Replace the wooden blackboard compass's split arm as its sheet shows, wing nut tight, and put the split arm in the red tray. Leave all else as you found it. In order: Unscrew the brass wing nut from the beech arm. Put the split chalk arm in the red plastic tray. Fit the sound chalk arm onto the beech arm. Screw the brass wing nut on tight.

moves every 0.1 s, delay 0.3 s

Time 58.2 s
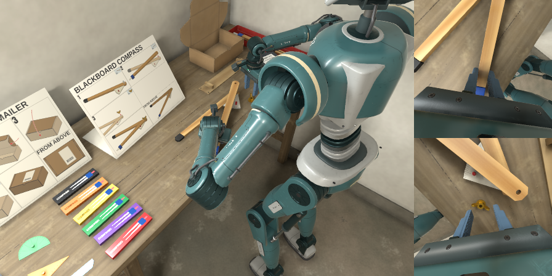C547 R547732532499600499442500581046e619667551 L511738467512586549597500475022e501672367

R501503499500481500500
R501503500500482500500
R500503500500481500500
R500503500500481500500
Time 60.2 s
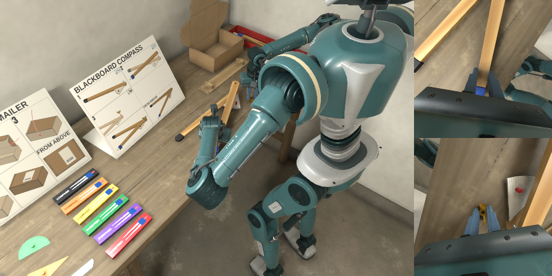C547 R548742531500600499400500491017e618666551 L511738467513586549597500475022e501672367

R497482503
R495475505
R490475510
R483478518
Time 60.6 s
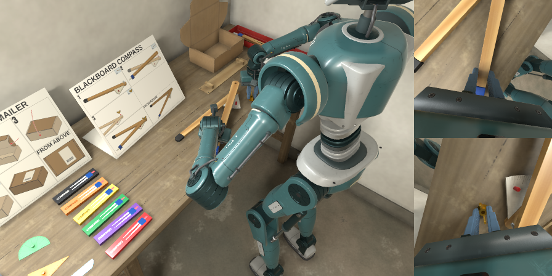C547 R548739531500600499400500491017e618665551 L511738467513586549597500475022e501672367

R475488525
R471497529
R473502527
R478502523500500501500
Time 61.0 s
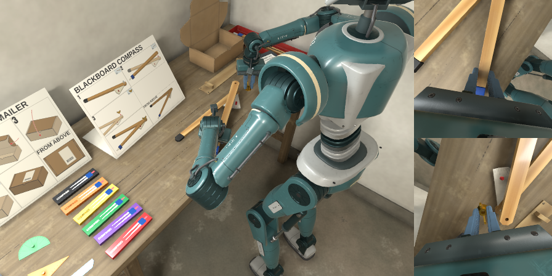C547 R543729537500600499400500491017e616660552 L511738467512586549597500475022e501672367

R484501515
R492500508
R497501504 L500502500
R498501503
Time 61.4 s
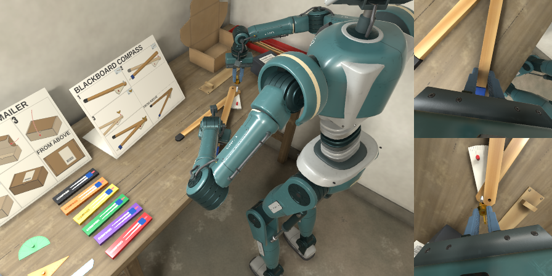C547 R533729547500600499400500491017e606659549 L511739467512587548597500477023e502673368

hold
hold
hold
hold
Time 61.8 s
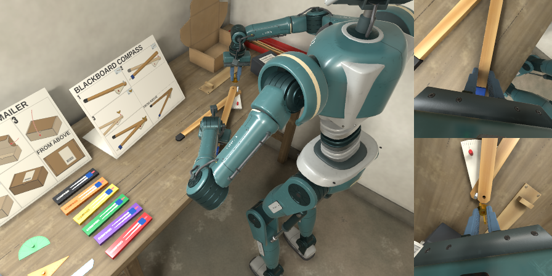C547 R530729549499600499400499491017e604659547 L511739467512587548597500476022e502673368

hold
R500499502 L498501500
R501496506 L495500501
R502493512 L492497502499502501500
R503490516 L491493502
R504489518 L492488502499501500500
R503489517 L492484502500502500500
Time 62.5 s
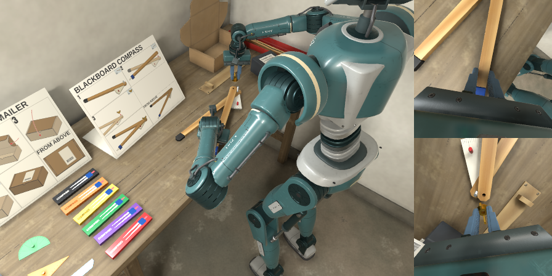C547 R530728551499600499400499491017e604658548 L509739467513587548597500475022e501673368

R502492513 L493482502
R502495508 L493483501500502500500
L495488501
L497493501
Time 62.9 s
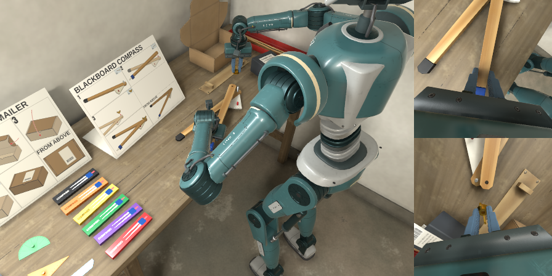C547 R532724559499600499400499491017e605655549 L506734468513588546596500472022e498670369

L499496501
R500500500
L500499500
hold
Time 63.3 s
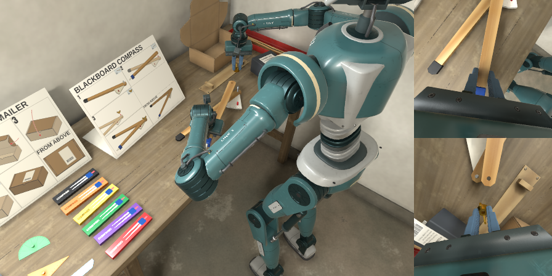C547 R532723560499600499400499491017e606655550 L504729468514588545596500471022e495666370

hold
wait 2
L501501500501500500500
L503501499502500500500
L507501498502501499500
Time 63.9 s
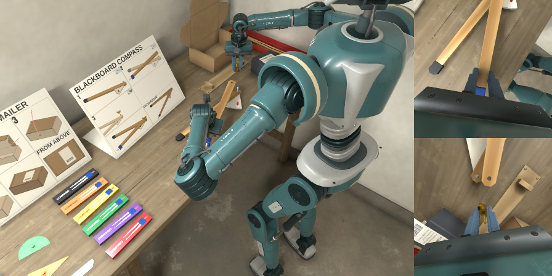C547 R532723560499600499400499491017e606655550 L504729468514588545596500471022e495666369

L510501498502501499500
L512501497
L512500497
L508500498
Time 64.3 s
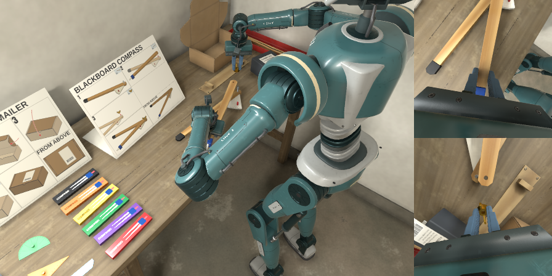C547 R532723560499600499400499491017e606655550 L506729468515587547595500470022e495665369

L505500499
hold
L501500500
L501500500
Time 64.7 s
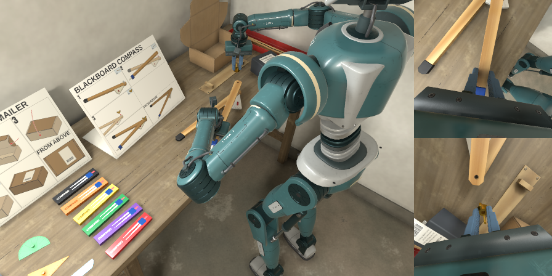C547 R532723560499600499400499491017e606655550 L510730467515587547595500470022e496665367

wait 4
L500502500
L500504500
R500502497 L500506500
R500504493 L500508500
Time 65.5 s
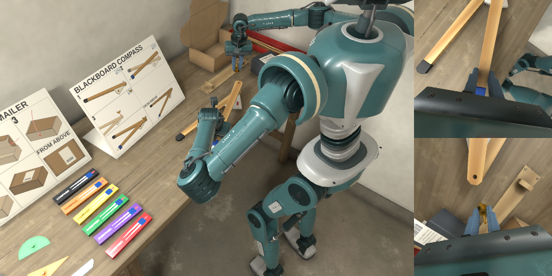C547 R532723560499600499400499491017e606655550 L511730466515587547595500470022e497665367

R501507488 L500510501
R501509483 L501512500
R501511480 L501513499
R501511480 L500513499
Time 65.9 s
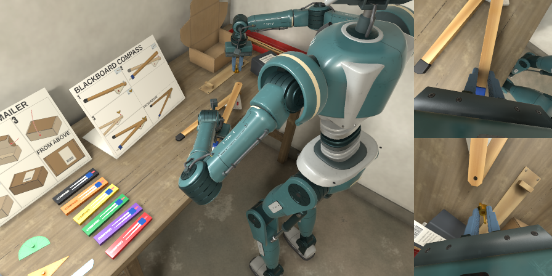C547 R532724559499600499400499491017e606655549 L511732467515587548595500470022e497667367

R501508486 L500510499
R501504493 L500505500
R501502496 L500505500
R500502496
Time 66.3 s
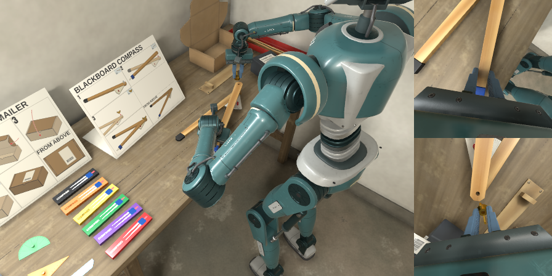C547 R533728551499600499400499491017e607658549 L511738467515586548595500470022e500670367

hold
hold
hold
hold
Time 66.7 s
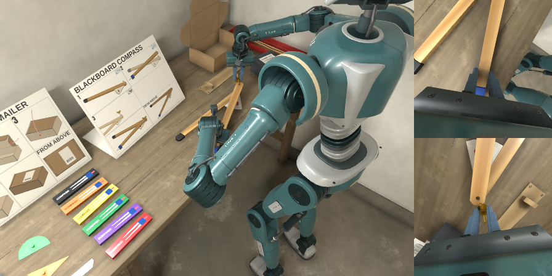C547 R533729549499600500400499491017e607658549 L511738467515586548595500470022e500671368

hold
R499500500
R499498504
R498494511 L499502500499499500500
R498490518 L499498500
R498488521499500500500 L499492500498499500500
R499489519 L500486500498499501500
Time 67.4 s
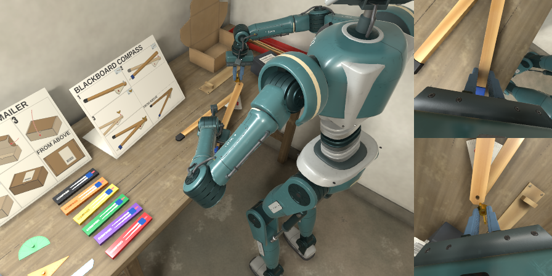C547 R533729550499600499400499491017e607658549 L511738467515586548595500470022e500671368

R499492514 L500483501498499501500
R499495509 L500483501
L500487501499500500500
L501492500
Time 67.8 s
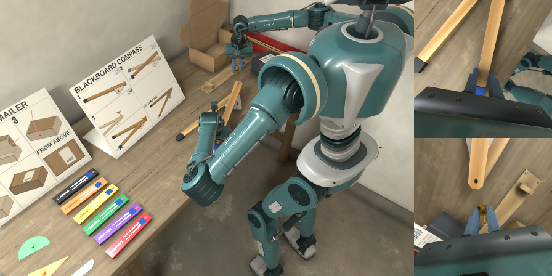C547 R532724558499600498400499491017e606656549 L511734466514588546596500471022e499670368

hold
L500498500
hold
hold
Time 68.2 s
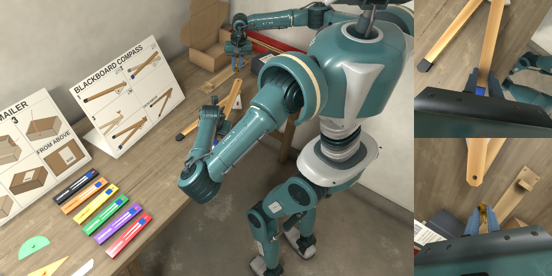C547 R532723560499600498400499491017e605655549 L511730467513589544596500471022e497668368

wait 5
L500500500500500500500
hold
L500501500500500500500
hold
